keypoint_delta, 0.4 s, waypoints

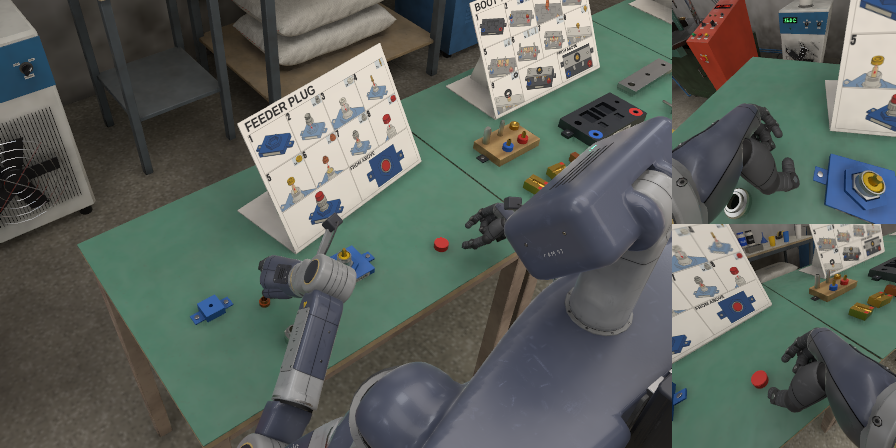R 276 998 964, -69 71 17, 23 0 97, 27, tips 16 18 124, 15 76 125, 6 43 75, -10 40 66, -21 39 59. L -84 987 838, 15 86 49, 95 0 -30, 20, tips 17 -22 107, 17 -71 108, 6 -43 74, -10 -40 66, -21 -39 60. Base. Camera 1051, 0 71 71, 100 0 0

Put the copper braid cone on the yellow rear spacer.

R500500500499500496501500505t500500500i500500500m500500500r500500499l500500500 L439525457498500501488500498t500500500i500500500m500500500r500500500l500500500 B500500500
